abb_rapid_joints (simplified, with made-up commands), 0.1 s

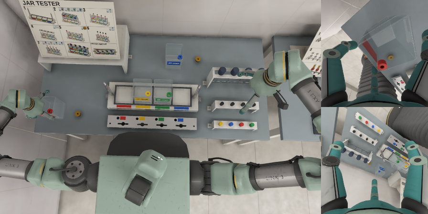R joints -2 135 10 113 -73 94 86, 344 -376 472, 0 0 -100, 0 100 0, 142, tips 0 -82 147, 71 41 147, -71 41 147. L joints 73 90 -96 104 -119 81 -11, 323 543 127, -1 0 -100, 100 -5 -1, 124, tips 0 106 132, 45 -26 146, -45 -26 147. Torso joints 418. Base. Camera 80 -44 1283, 24 0 -97, 3 -100 0
T_ROB_R: MoveAbsJ [-2.1,135.3,10.4,113.4,-73.5,93.7,85.9], v10, fine, tool0;
T_ROB_R: g_MoveTo 142.1;
T_ROB_R: Set_thumb [0.0,-81.8,146.7];
T_ROB_R: Set_index [70.7,40.8,146.7];
T_ROB_R: Set_middle [-70.7,40.8,146.7];
T_ROB_L: MoveAbsJ [72.9,90.3,-95.6,104.4,-118.6,80.7,-10.5], v10, fine, tool0;
T_ROB_L: g_MoveTo 124.2;
T_ROB_L: Set_thumb [0.0,105.5,132.3];
T_ROB_L: Set_index [45.2,-26.1,146.5];
T_ROB_L: Set_middle [-45.4,-26.5,146.7];
Set_torso [417.7];
Set_base [0.0,0.0,0.0];

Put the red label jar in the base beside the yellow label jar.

T_ROB_R: MoveAbsJ [-2.2,135.3,10.4,113.4,-73.5,93.7,85.8], v10, fine, tool0;
T_ROB_L: g_MoveTo 111.3;
T_ROB_L: Set_thumb [0.0,91.6,141.4];
T_ROB_L: Set_index [36.2,-21.1,146.5];
T_ROB_L: Set_middle [-37.4,-21.4,146.7];
Set_base [0.0,-0.1,0.0];
